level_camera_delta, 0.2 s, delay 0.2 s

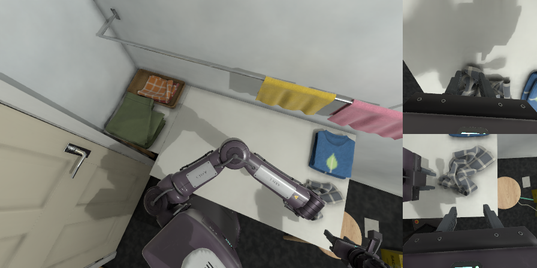R 435 806 -149, 10 96 28, 95 0 -33, 56. L 340 927 -14, 16 99 1, 56 -10 82, 36. Base. Camera 988, -8 94 32, 100 9 0

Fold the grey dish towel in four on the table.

R500500500500500500500 L503509500498500504500
